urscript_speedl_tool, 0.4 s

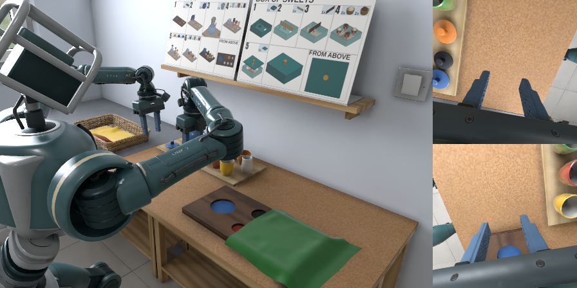R -77 466 1048, -6 100 6, 69 0 72, 47. L -240 465 1197, 7 100 -6, -68 0 -73, 47. Base. Camera 631, 0 40 92, 100 -1 0

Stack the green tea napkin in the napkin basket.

speedl(in_tool([0.000, 0.000, 0.000, 0.00, 0.00, 0.00]), a=5) # right
rq_move(146) # right
speedl(in_tool([0.000, 0.000, 0.000, 0.00, 0.00, 0.00]), a=5) # left
rq_move(146) # left
set_base([-0.001, -0.180, 0.004])
